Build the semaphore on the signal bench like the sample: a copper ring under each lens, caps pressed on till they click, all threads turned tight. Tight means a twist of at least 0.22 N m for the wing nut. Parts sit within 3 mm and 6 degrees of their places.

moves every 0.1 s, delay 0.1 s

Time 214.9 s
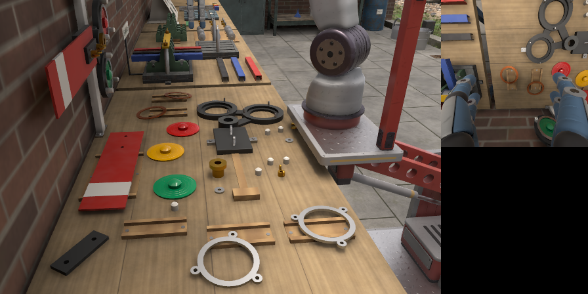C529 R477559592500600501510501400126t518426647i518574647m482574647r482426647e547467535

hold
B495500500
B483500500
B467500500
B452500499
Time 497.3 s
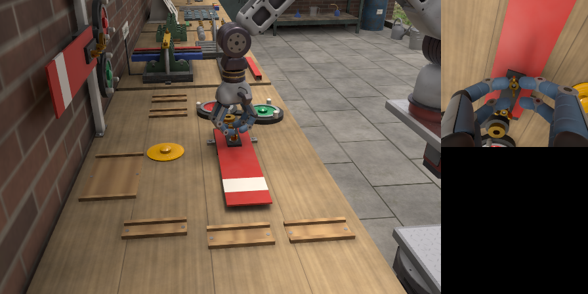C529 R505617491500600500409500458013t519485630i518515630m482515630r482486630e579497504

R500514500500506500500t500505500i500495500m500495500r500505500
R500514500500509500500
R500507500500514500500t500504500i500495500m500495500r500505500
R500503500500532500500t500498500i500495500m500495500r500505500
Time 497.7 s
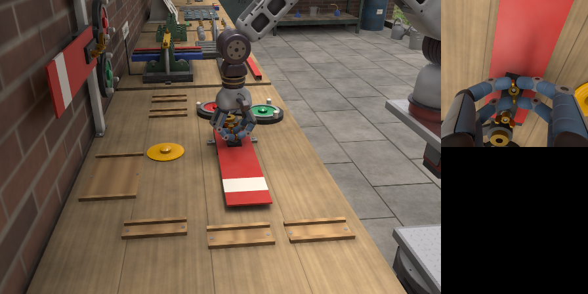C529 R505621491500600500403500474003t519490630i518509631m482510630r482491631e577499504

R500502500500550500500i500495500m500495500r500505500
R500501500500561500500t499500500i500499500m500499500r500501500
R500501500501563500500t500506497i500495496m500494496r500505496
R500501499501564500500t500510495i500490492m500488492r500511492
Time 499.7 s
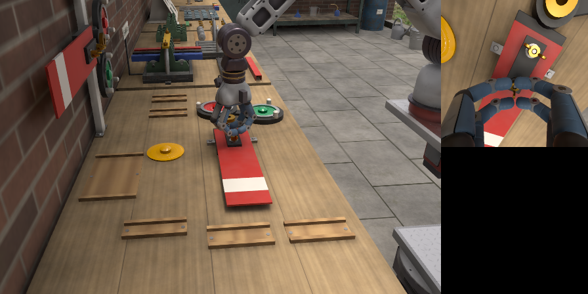C529 R505617491500600500572500570004t518489629i518508629m482510630r482491630e579497504

R500499500499437500500i500506501
R500500500499436500500m500503501
R500501500500436500500
R501501500500436500500r500499500
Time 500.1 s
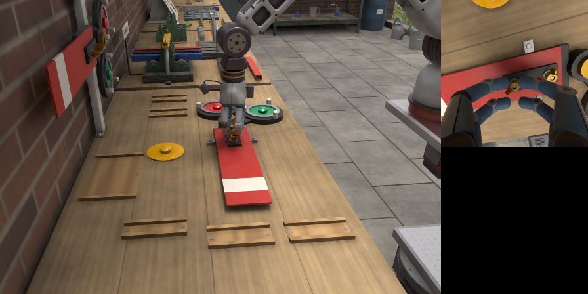C529 R505617491499600500480500598012t518485630i518514630m482514631r482486630e579497504

R501500500500436500500
R500500500500436500500i500501500
R500500500500437500500
R500500500500437500500
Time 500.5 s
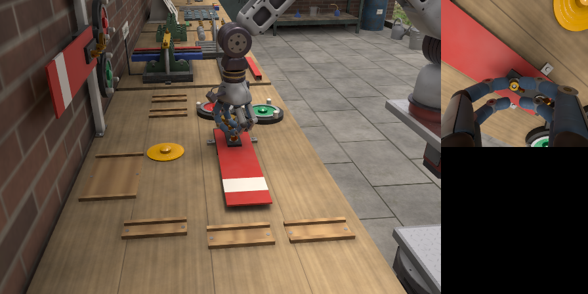C529 R505617491499600500411499546013t518485630i518515630m482515631r482485630e579497504

R500500500499436500500
R500500500499436499500
R500502500500440499500t500502500i500499500m500498500r500501500
R500507500500462500500t500505500i500495500m500495500r500505500
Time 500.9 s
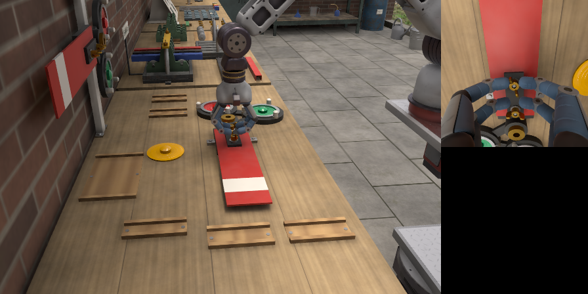C529 R505617491500600500404500472013t518486630i518515630m482514631r482485630e579497504

R500513500500486500500m500495500
R500513500500504500500t500504500i500495500m500495500r500505500
R499508500500513500500t500503500i500495500m500495500r500505500
R500503500500532500500t500498500i500495500m500495500r500505500
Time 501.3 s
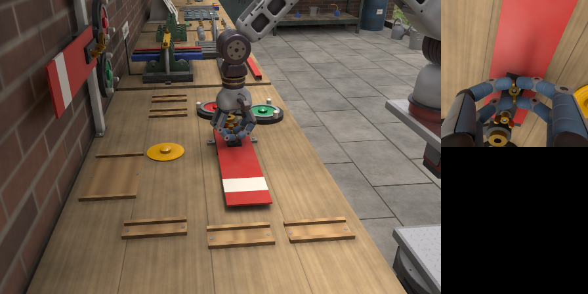C529 R505621491500600500404500471002t518490630i518508630m482508631r482491631e577499504

R500502500500551500500i500495500m500500499r500499500
R500501500501562500500t500502499i500498498m500496497r500503498
R500502500501564500500t500508496i500494495m500490493r500509494
R500501500500564500500t500511494i500489492m500484490r500515491
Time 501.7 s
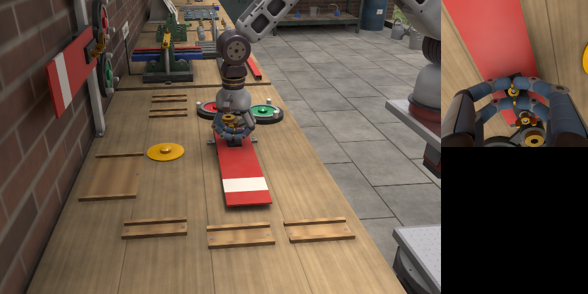C529 R505621491500600500409500542000t518490630i518506629m482508630r482492630e577499504

R500500500500564500500t500510494i500487491m500484490r500515490
R500500500500564500500r500515491
R500500499501564500500
R500500499501564500500
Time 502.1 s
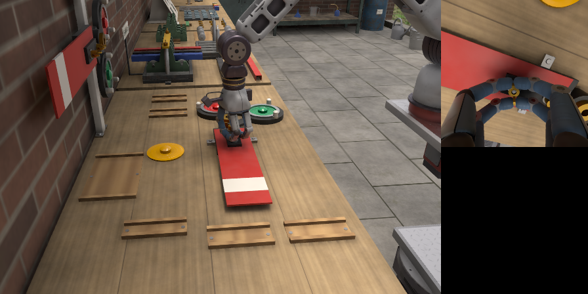C529 R505622492500600500476500597000t518491629i518506629m482507630r482492630e577499504

R499500499501564500500
R499500499500564500500
R499500499500564500500
R499500499500564500500
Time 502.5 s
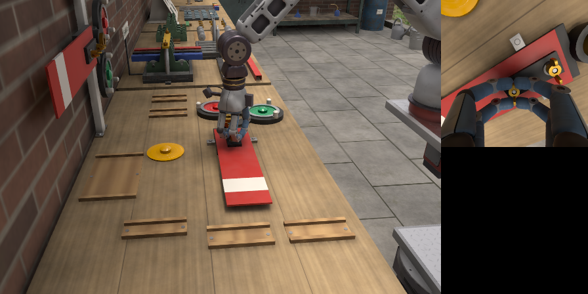C529 R506622491500600500569500572000t518492629i518507630m482508630r482492630e577499504

R499500500501560500500t500506496i500489494m500488493r500512493
R499498500501539500500t500502499i500496498m500495498r500504498
R499496499t500499500i500499500m500499500r500500501
R499490499500497500500i500501500m500501500r500499500
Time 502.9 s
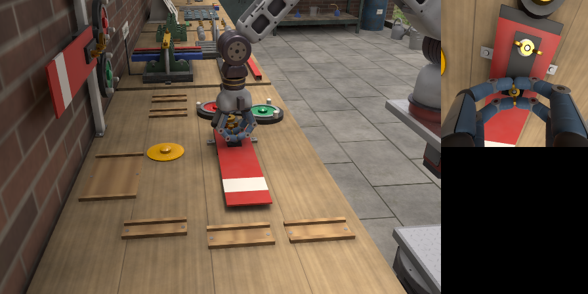C529 R506621491500600500594500534001t518491630i518507630m482508631r482492631e577499504

R499486500500486500500t500499499
R499487500499467500500i500501499m500501499r500499499
R499494500499448500500t500497500i500503499m500503500r500496500
R500499500500438500500t500496501i500506500m500506500r500494500
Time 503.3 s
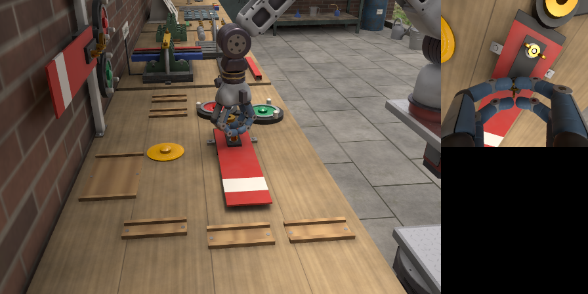C529 R505617491500600500563500577006t518488629i518510630m482511631r482489630e579497504

R500500500500436500500
R500500500499436500500t500498501
R500500500499436500500
R500500500500437500500i500501500
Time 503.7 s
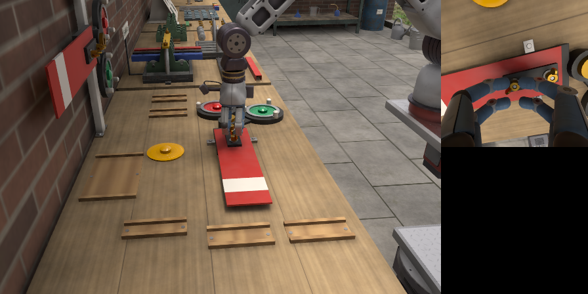C529 R505617491500600500491500600012t518486630i518514630m482515631r482485630e579497505

R500500500500437500500t500499500
R500500500499436500500
R500500500499436500500
R500500500500436500500
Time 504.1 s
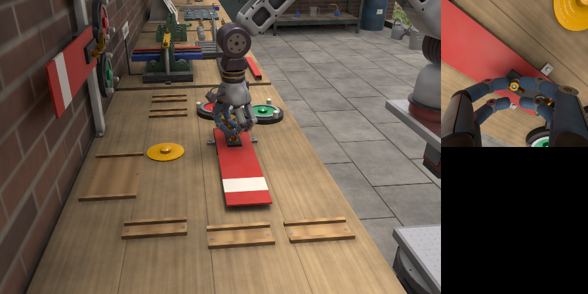C529 R505617491500600500417500555014t518485630i518515630m482515631r482485630e579497504

R500500500500436500500
R500500500500436500500
R500500500499440500500
R500500500499461500500
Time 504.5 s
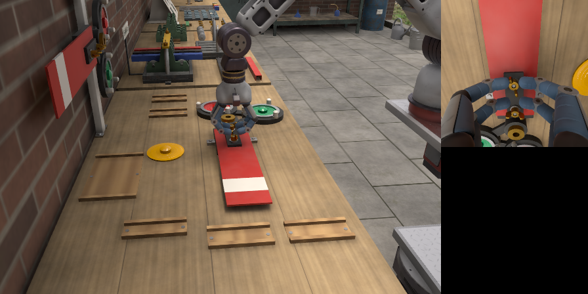C529 R505617491500600500404500471014t518485630i518515630m482515631r482485630e579497504

R500500500500484500500
hold
hold
R500508500500504500500t500502500i500499500m500498500r500501500
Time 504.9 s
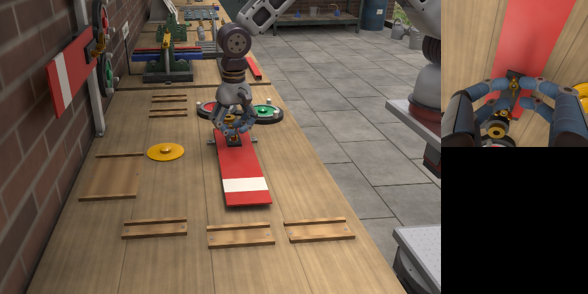C529 R505617491500600500409500458014t518485630i518515630m482515631r482485630e579497504

R500514500500506500500t500505500i500495500m500495500r500505500
R500514500
R500507500500502500500t500504500i500495500m500495500r500505500
Rt500503500i500495500m500495500r500505500
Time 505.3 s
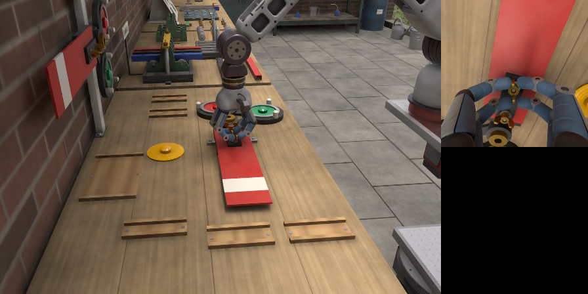C529 R505621491500600500407500463004t518490630i518510630m482510631r482490630e577499504

R500502500500501500500t500498500i500495500m500495500r500500501
R500501500500505500500i500495500m500499500r500499500
R500501500500511500500t500505496i500493495m500492494r500509494
R501501500500522500500t500513492i500485488m500483487r500518487
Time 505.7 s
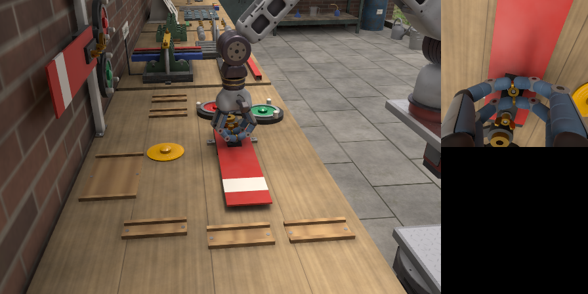C529 R505622491500600500404500473000t518490630i518505630m482507630r482492630e577499504

R501500500500533500500t500517489i500480483m500477482r500523483
R500499500500539500500
R500499500500541500500t500514490r500522484
R500500500500541500500i500479483
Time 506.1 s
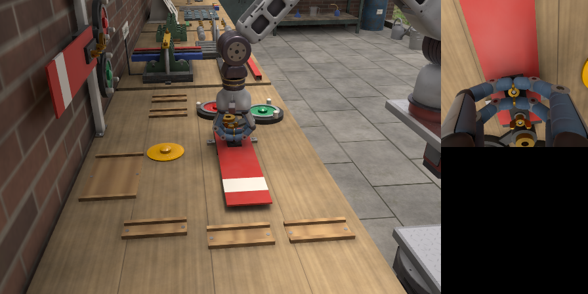C529 R505622491500600500402500520000t518491629i518506630m482507630r482492630e577499504

R500500500500541500500
R500500500501540500500
R500500500501540500500
R500500499500541500500
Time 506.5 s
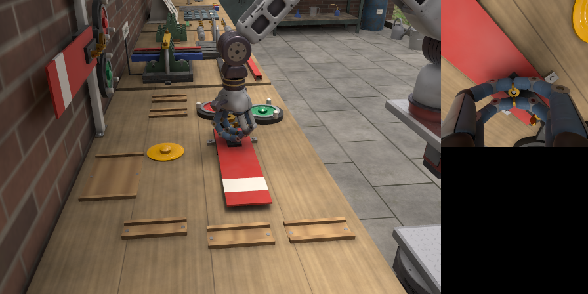C529 R505622492499600500428499569000t518491629i518506630m482507630r482492630e577499504

R500500499500541500500
R500499499500541500500
R499499499500540500500
R499500499500541500500
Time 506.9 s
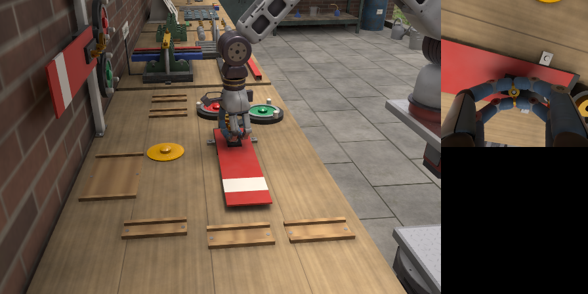C529 R506622492500600500477500597000t518491629i518506630m482508630r482492630e577499504

R499500499500539500500
R500500500500495500500
hold
hold
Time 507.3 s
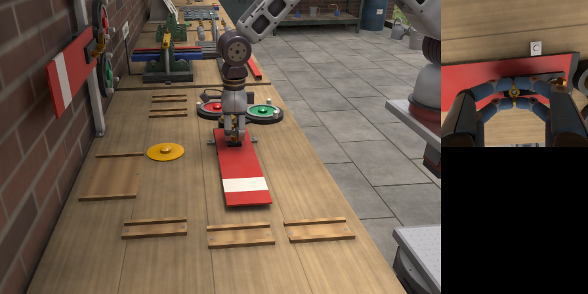C529 R506622492500600500487500599000t517492629i518507630m482507630r482491630e577499504

hold
hold
R500500500500505500500
R499500500500511500500
R499500500500515500500
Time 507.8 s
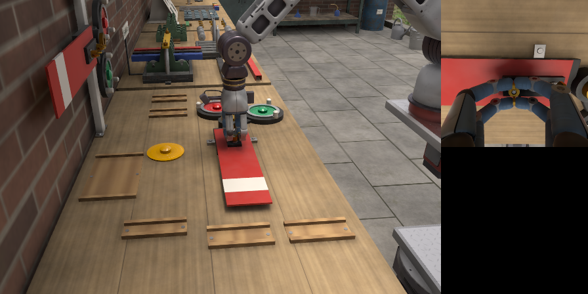C529 R506622492500600500491500600000t517492629i518507630m482507630r482492630e577499504

R499500500500515500500
R499500500500510500500
hold
hold
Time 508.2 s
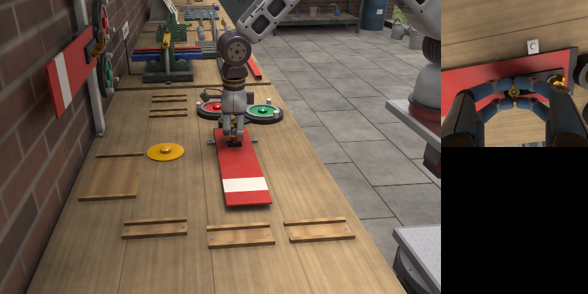C529 R506622492500600500507500600000t517491629i518506630m482508630r482493630e577499504

R499499500t501511493i500484488m500481487r500516489
Rt500504498i500494497m500493497r500506497
Rt500499500i500501500m500499500r500501500
R499499500m500501500r500499500
Rt500499500
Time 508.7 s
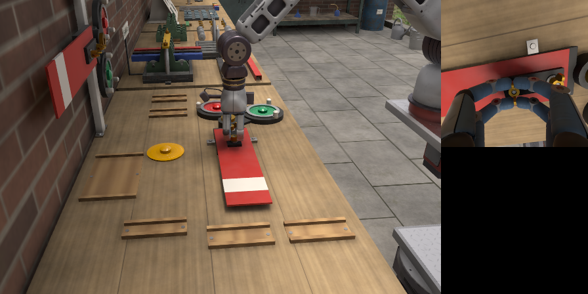C529 R505622492500600500507500600002t517489630i518507630m482510631r482492630e577499504

R500498500t500499499i500501499m500500499r500499499
R500490500t500497499i500503499m500502499r500497499
R501479500t500493500i500509500m500507499r500493500
R505465501t501494500i500508501m500508499
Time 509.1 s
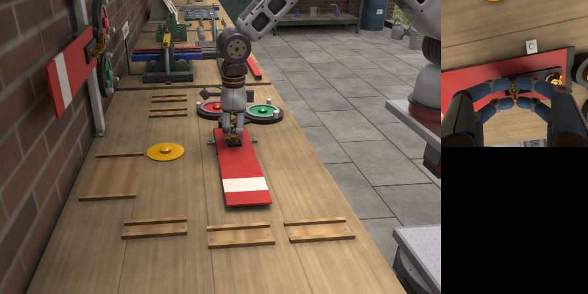C529 R506618492500600500508500600009t517485630i518510629m482512630r482489630e579497504

R511457501t501500501i500503501m500502500r500497501
R521454502t501499501i500504501m500502501r500496501
R530458503t500496500i500506500m500505500r500494500
R539464504t500491501i500510500m500508500r500491500
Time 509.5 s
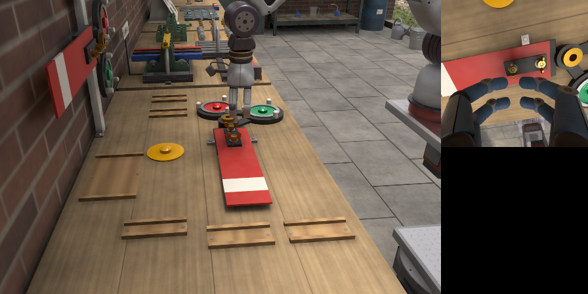C529 R513600492499600500508500600019t518481631i518517630m482518631r482483631e591485506

R543471504t500490500i500511500m500510500r500489500
R539479504t500489502i500512500m500511500r500488500
R530487503t500492501i500509501m500510501r500490501
R517494502
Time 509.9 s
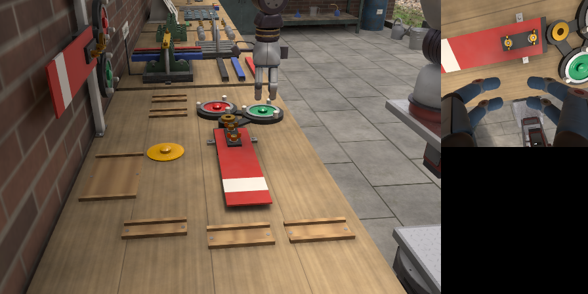C529 R530591494499600500508500600047t518468632i518531631m482531631r482469631e605475508

Ri500503501m500503501r500497501
hold
hold
hold
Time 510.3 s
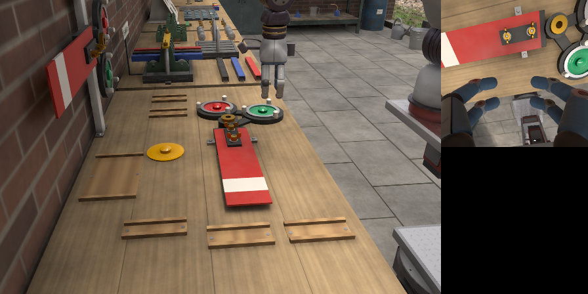C529 R530590494500600500508500600050t518467632i518533632m482533632r482467632e606474508

hold
hold
hold
hold
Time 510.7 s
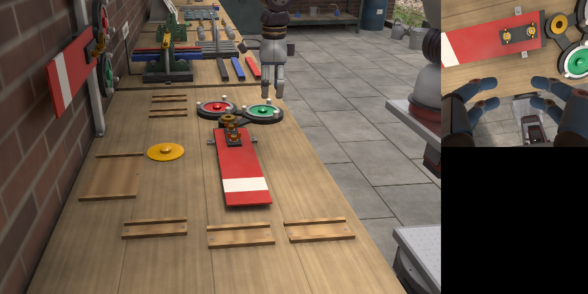C529 R530590494500600500508500600050t518467632i518533632m482533632r482467632e606474508

hold
hold
hold
hold
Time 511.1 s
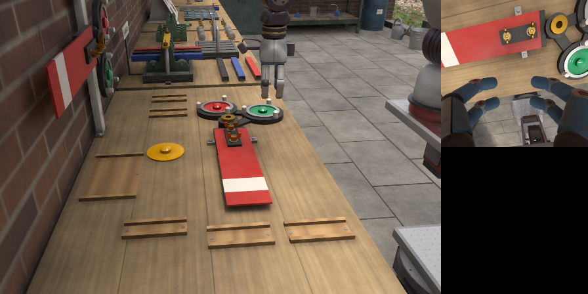C529 R530590494500600500508500600050t518467632i518533632m482533632r482467632e606474508

done
